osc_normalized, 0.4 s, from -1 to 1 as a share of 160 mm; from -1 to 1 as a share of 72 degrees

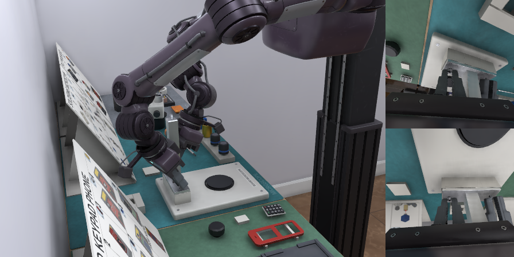R 453 9 74, 49 7 -87, -12 99 2, 8. L 450 95 74, -49 -12 -87, 28 -96 -2, 8. Base. Camera 686 957 595, -28 -88 -39, -95 32 -4

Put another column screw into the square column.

[-0.003, 0.003, 0.001, 0.000, 0.003, -0.007, 0.58, -0.002, -0.004, 0.000, 0.000, -0.002, 0.000, 0.58, 0.000, 0.000, 0.000]
